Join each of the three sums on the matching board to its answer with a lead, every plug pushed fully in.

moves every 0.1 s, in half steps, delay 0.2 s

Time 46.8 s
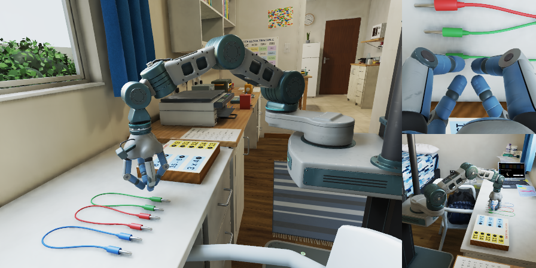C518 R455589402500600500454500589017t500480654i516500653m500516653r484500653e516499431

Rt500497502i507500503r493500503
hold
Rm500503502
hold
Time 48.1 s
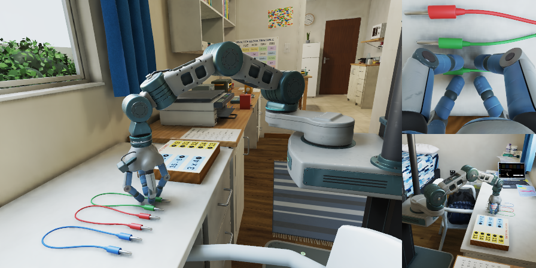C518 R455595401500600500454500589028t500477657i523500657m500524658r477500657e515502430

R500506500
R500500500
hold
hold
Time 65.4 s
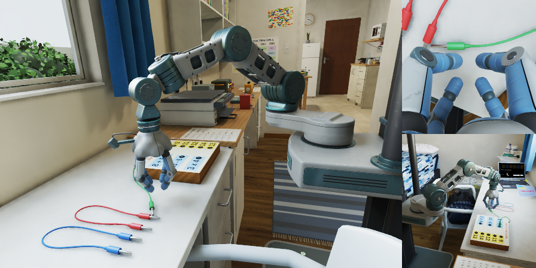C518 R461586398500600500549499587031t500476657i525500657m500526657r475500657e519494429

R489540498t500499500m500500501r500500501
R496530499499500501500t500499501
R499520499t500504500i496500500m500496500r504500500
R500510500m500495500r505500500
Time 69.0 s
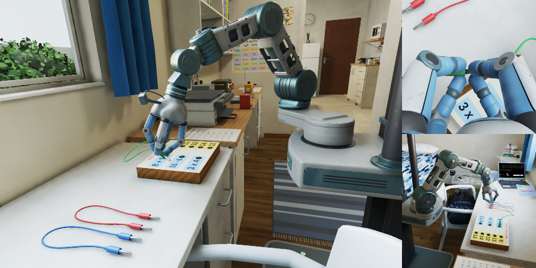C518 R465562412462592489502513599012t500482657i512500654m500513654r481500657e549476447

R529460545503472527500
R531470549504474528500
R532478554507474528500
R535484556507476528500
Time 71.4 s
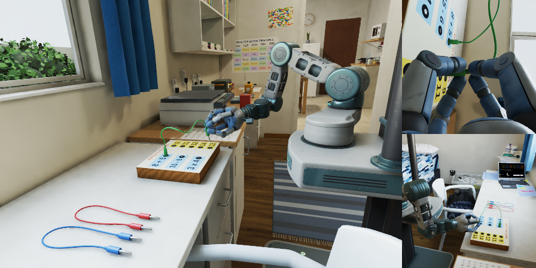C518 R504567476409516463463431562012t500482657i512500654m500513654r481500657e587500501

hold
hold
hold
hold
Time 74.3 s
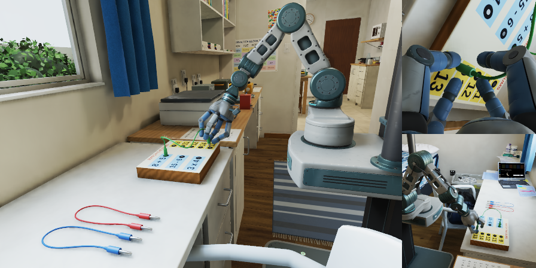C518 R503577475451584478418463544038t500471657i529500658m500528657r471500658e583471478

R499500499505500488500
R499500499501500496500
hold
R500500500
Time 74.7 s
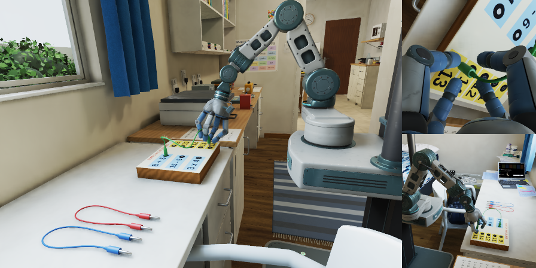C518 R503577475464592484413474542038t500471657i529500658m500528657r471500658e579470475

Rt500505501i493500500m500495501r506500500
R501498499504500501500t500511501i487500500m500489501r512500500
R504498496509500502500t500512500i487500500m500488500r512500500
R504496493511500502500t500503499i496500499m500496499r503500499
R503496494511500502500t500508496i488500494m500488494r511500495
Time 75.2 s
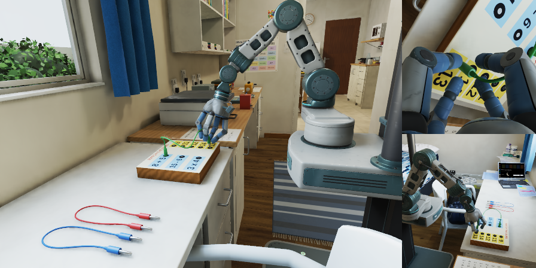C518 R503577475464592485413473541029t500476658i523500658m500524658r476500658e579469475

R501500496t500503499i495500498m500495498r504500498
Rt500509497i487500494m500487495r513500495
Rt500513494i479500489m500480489r521500489
R500502500t500515492i476500486m500477486r524500486
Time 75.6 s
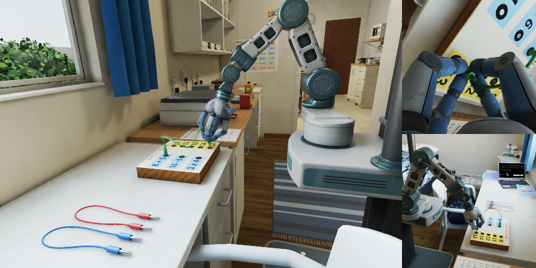C518 R504577474463592491413469539013t500484656i515500656m500515656r484500656e581468472

R503502503495500506500
R506502505488500513500
R508500510484500515500
R506500508485500513500e517512520
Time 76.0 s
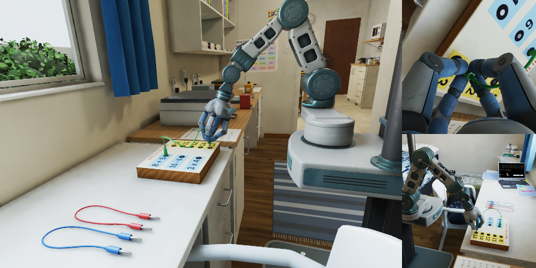C518 R504577475462592490414468540010t500485656i513500656m500514656r485500656e581468472

R503508506
R501514501497498503500
R500520500
R500526500
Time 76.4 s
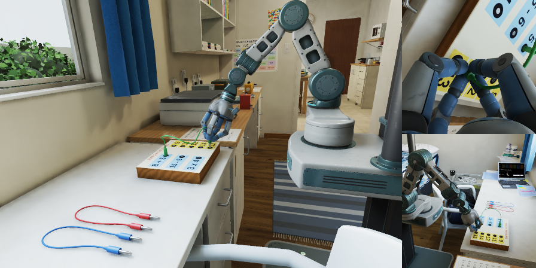C518 R505577476454587482417465543010t500485656i513500656m500514656r485500656e584470476

R500526500
R501528501
R501530501
R500526500
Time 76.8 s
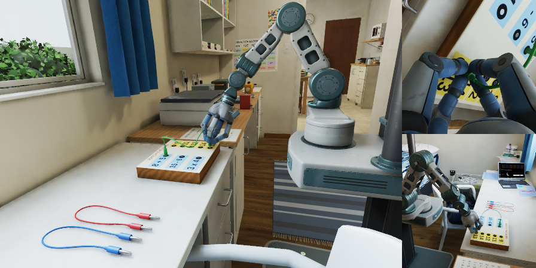C518 R505580476453586481417464542009t500486656i513500656m500514656r485500656e582471477

hold
hold
Rt500513493i478500486m500479487r521500487
R501514501t500506497i489500495m500489495r511500495
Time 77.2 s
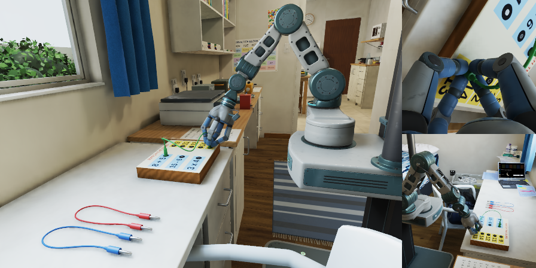C518 R505583476453586481417464542009t500486656i514500656m500514656r486500656e580472478

R501510501t500499500i501500500m500501500r499500500
R500508500t500498500i502500500m500502500r497500500
R503502500t500496500i504500499m500504499r496500500
R509486502t500488501i512500500m500511500r489500501
R517468508500502500500t500488501i513500500m500513500r489500501
R529442513499502499500t500492501i509500501m500510501
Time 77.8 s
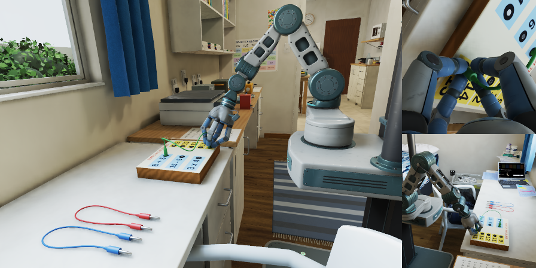C518 R505583476454587481416465542017t500482656i518500657m500518656r482500656e581472477

R539420514498504496500m500504501
R534404504500506494500
R519400491500508492500
R494402471499510489500
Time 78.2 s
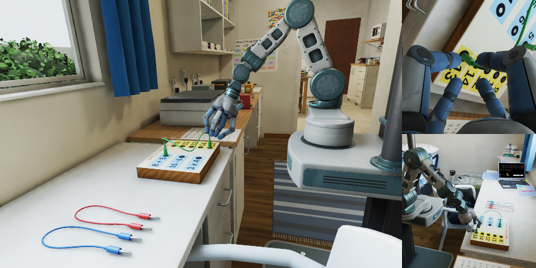C518 R511572478454587482417466544038t500472657i528500657m500529657r472500657e591467475

R472408453498512487500
R457416440496512486500
R451426434498514485500
R445444423498516485500
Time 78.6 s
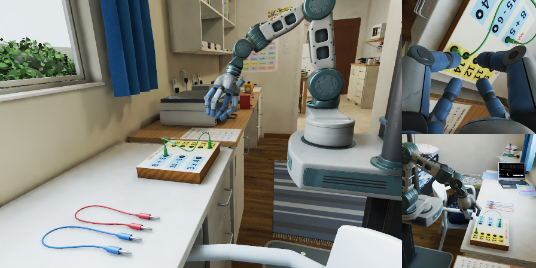C518 R511551473459590485418472550038t500472657i528500658m500529658r472500657e601463468

R439466415498516485500
R435490411501516484500
R433508410501516487500
R436518410502514489500
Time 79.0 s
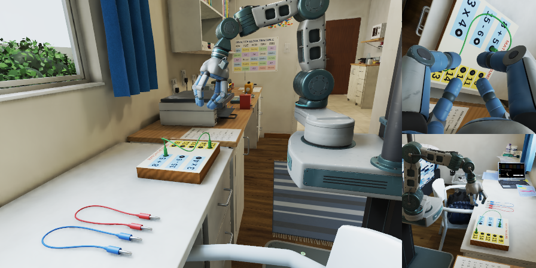C518 R500539457468594487422482560038t500472657i528500658m500529658r472500657e591463468

R437522411502514489500e405522462
R437522411499514489500
R439524412499516489500
R435528414501516490500
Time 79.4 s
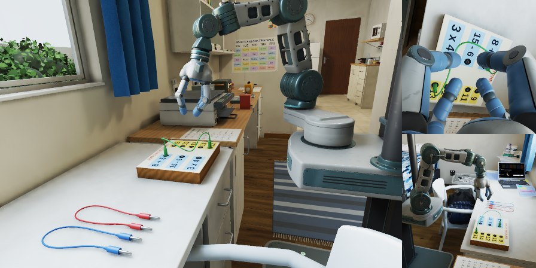C518 R485542435478597492429490569038t500472657i528500658m500529658r472500657e565467459

R436536415501514490500
R442546421501514490500
R445556423502514489500
R448562426504514490500
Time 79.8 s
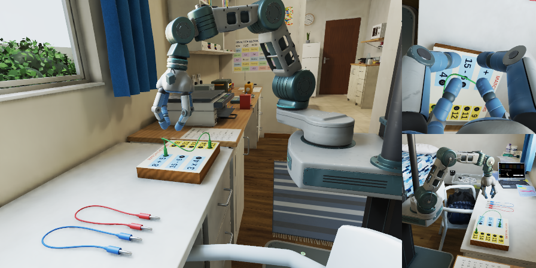C518 R474548419485599494435495576038t500472657i528500658m500529658r472500657e549472450

R450568430502514491500
R450570433502514491500e426558441
R451572434502514491500e423566439
R457576440503512494500
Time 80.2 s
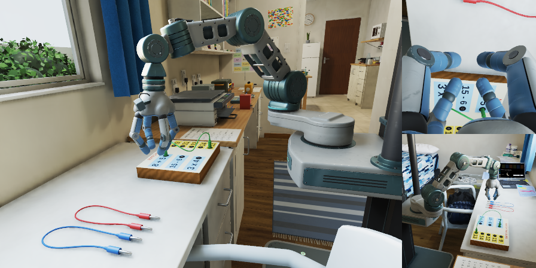C518 R463561403494600498444498583038t500472657i528500658m500529658r472500657e530482437

R465576452501510496500
R480564474500506497500
R493546493
R499522501
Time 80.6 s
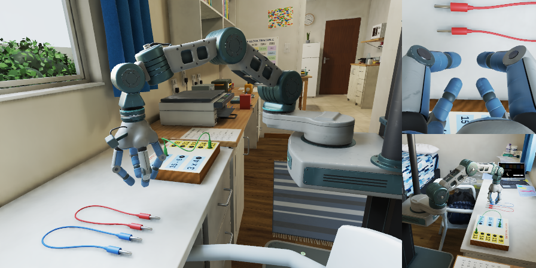C518 R454577390500600500452500588038t500472657i528500658m500529658r472500657e515495424

hold
R500500500
hold
hold
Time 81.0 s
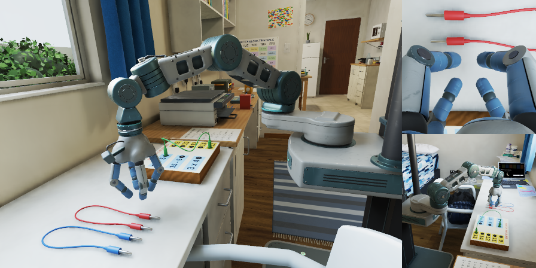C518 R453583389501600500453500588038t500472657i528500658m500529658r472500657e513498423

hold
R498506496t500504501i495500500m500495500r504500501
R495514488
R492528474t500502500i498500500m500498500r501500500
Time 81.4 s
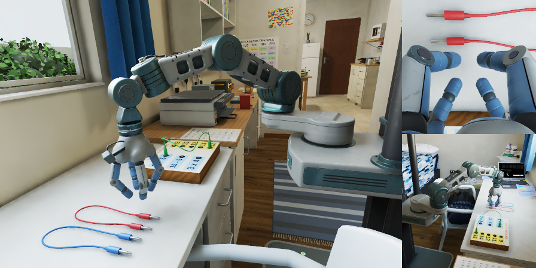C518 R453583389500600500453500588038t500472657i528500658m500529658r472500657e513498423

R490540467t500504498i494500498m500494498r506500498
R492544474t500501500i499500500m500498500r502500500
R493540483m500499500r501500500
R498530493
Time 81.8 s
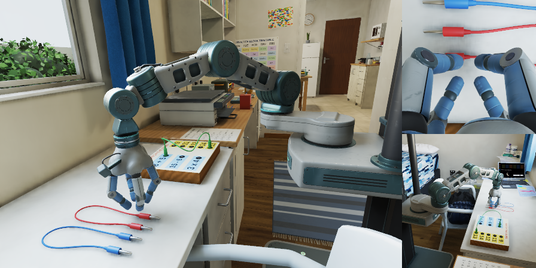C518 R451591383501600500453500588027t500477657i522500657m500522657r477500657e510504417

R500520497t500505500i496500500m500496500r505500500
R500510500t500506500i495500500r505500500
R501504501500502500500t500506500i495500500m500495500r505500500
R501504501t500501499i499500499m500499499r501500499
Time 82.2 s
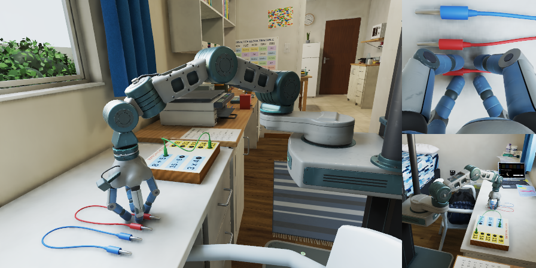C518 R450596382500600500453500588024t500479658i521500657m500521657r479500657e509506416

Rt500504498i496500498m500496498r506500497
Rt500504497i495500497m500495497r507500496
Rt500505498r507500497
hold
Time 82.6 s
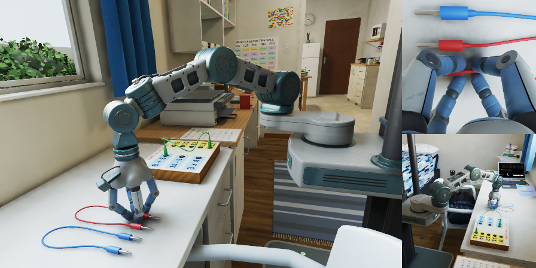C518 R451596382500600500453500588017t500481657i517500656m500517656r480500657e509506416

hold
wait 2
R499496501
R499488501e504502504
R500474500
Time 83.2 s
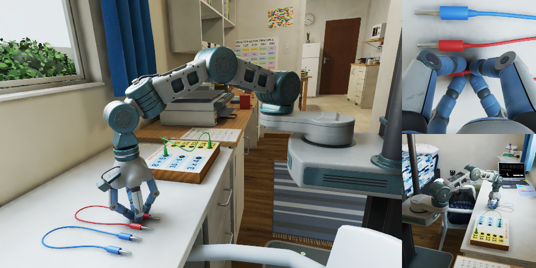C518 R451596382500600500453500588014t500481657i514500654m500514654r480500657e509506416

R500466500
R501470499
R500480500
hold
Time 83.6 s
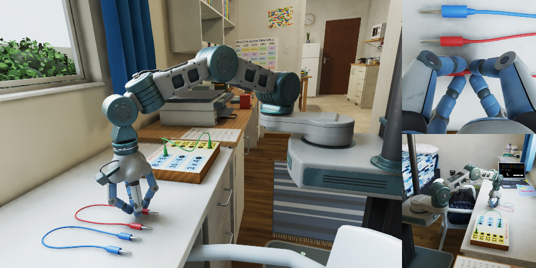C518 R450592382500600500454500589013t500482657i514500654m500514654r480500657e510505417

R500496500
hold
hold
R503488500500498506500i498500499m500498499r508501496
R503472503501498511500r509501496
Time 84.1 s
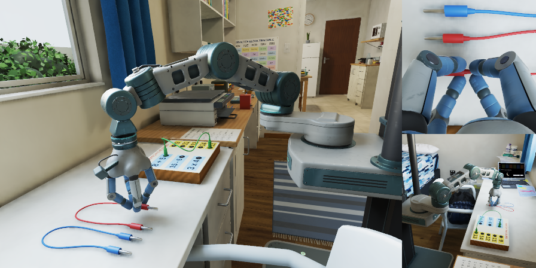C518 R450589382500600500453500589013t500482657i514500654m500514654r480500657e510503417

R508448515500496518500r509501497
R513430528501494525500t500505498m500499500r508501497
R519416539502492531500
R522410544503492535500
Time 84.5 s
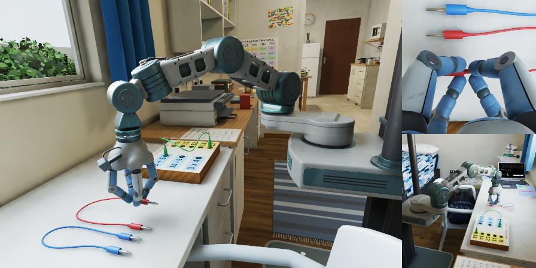C518 R451583383493600500452497588012t500481657i513500654m500513654r481500657e515498419

R522408550503492535500
R524408548503492535500
R522412550503492535500
R522416550503492535500
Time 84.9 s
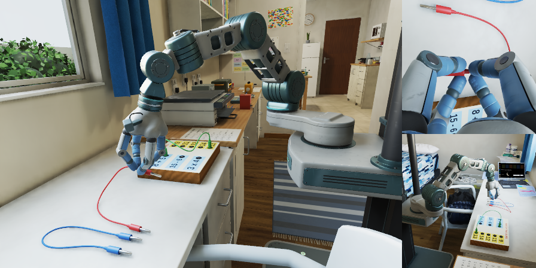C518 R454564392468595499449483585012t500482657i513500654m500512654r481500657e534483429

R524430560505494537500
R526448569505494537500e592472553
R531470582505494537500r508501496
R534488590505494537500
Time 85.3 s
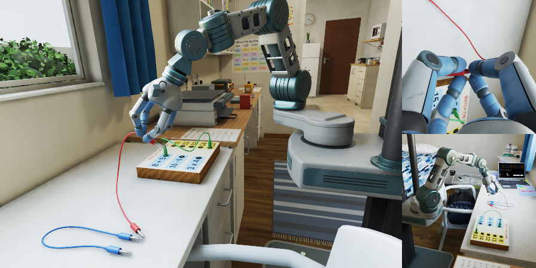C518 R459546404443582499451468581012t500482657i513500654m500512654r481500657e553472441

R534498593505494537500
R535502596506494535500
R535504599506494535500r508501496
R533506597505496537500r508501496
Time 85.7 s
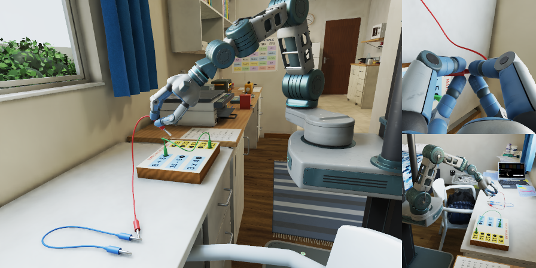C518 R466542425421561498460451577012t500482657i513500654m500512654r481500657e575467454

R533518592506496538500t500502499i499500500m500499500r503500499
R530534583507496536500t500498502i504500503m500504503r496500503
R518542557506498529500t500498501i503500502m500502502r497500502
R505528524t500497502i505500503m500504503r495500503
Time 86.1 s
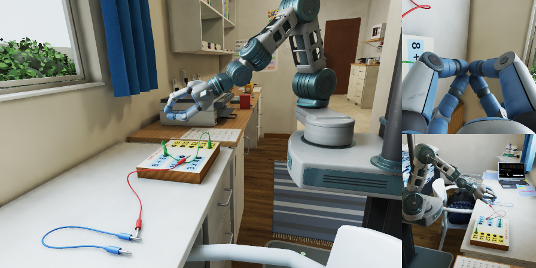C518 R472543443409541497471440574007t500486655i512500654m500513654r488500654e581467458

Rt500501500i501500500m500501500r499500500
Rt500499501i502500501m500501501r498500501
R500500500t500501499i498500499m500497499r502500499
Rt500504498i494500497m500493497r506500497
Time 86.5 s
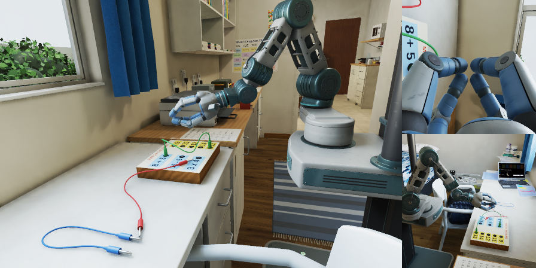C518 R474548451404529497478435572013t500484657i516500657m500516657r484500656e576470458

Rt500499501i500500501m500501501r500500501
hold
Rm500504502
Rt500499500
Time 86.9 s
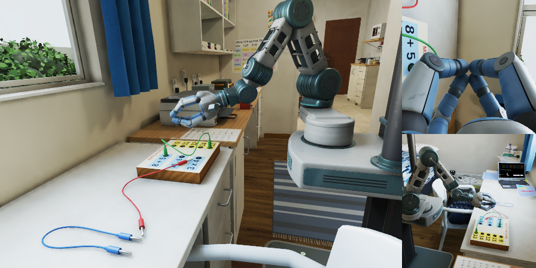C518 R474548451404529497478435572007t500486656i514500655m500513656r487500655e576470458

R499500499499500499500t500491499i510500500m500510500r490500500
R497500494497500494500t500488500i512500500m500512500r487500500
R492498488492502488500
R487498475486506479500
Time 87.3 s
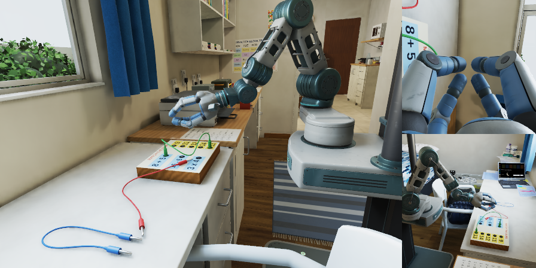C518 R474548450405530497477436573028t500476657i523500657m500523657r477500657e576470458

R481496464481510470500
R475496453477516460500i501500500m500501500
R470498446474520452500
R470504443472524448500
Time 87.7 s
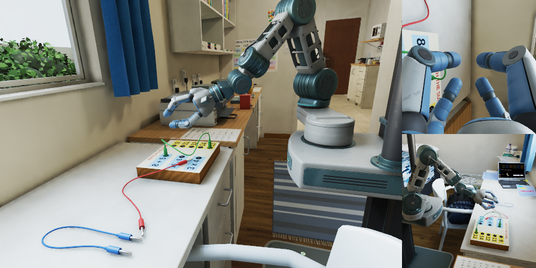C518 R471548445411546498471448581037t500472658i528500657m500528657r471500657e578468458

R473516449473528446500
R477530457477530444500
R480544466480532444500
R482556473483534444500
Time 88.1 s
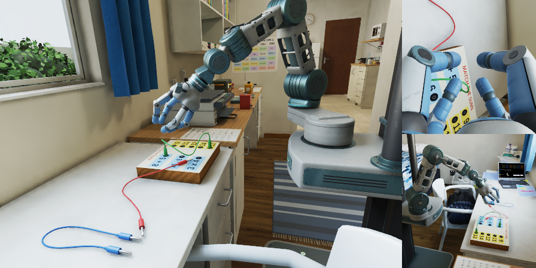C518 R465551433435576500474477594038t500471658i528500657m500528657r471500657e570468456

R485562475485536446500
R485562478486534450500
R488560484488530454500
R492558490492526461500
